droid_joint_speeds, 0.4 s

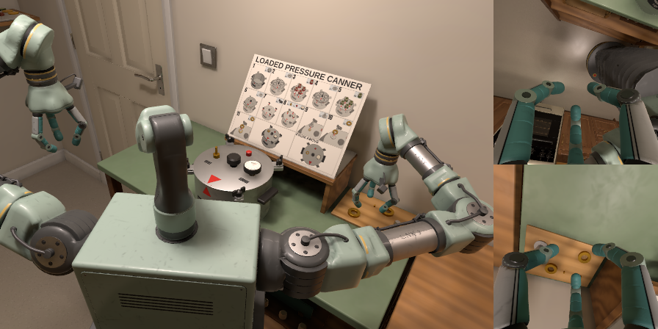R joints 93 75 -78 102 -133 131 113, 418 -461 122, 0 1 -100, 68 74 1, 59, tips 0 -38 146, 33 18 147, -32 19 147. L joints 154 65 -110 114 -112 150 -85, 301 351 329, 0 0 -100, 24 -97 0, 41, tips 0 29 146, 25 -14 146, -25 -14 146. Torso joints 313. Base. Camera -371 -131 771, 82 4 -57, 8 -100 4

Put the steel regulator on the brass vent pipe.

[-0.19, 0.09, -0.05, -0.53, 0.04, -0.33, -0.47, 0.58, 0.000, 0.000, 0.000, 0.000, 0.000, 0.000, 0.000, 0.000, 0.000, 0.00, 0.00, 0.00, 0.00, 0.00, 0.00, 0.00, 0.71, 0.000, 0.000, 0.000, 0.000, 0.000, 0.000, 0.000, 0.000, 0.000, 0.000, 0.000, 0.000, 0.000]
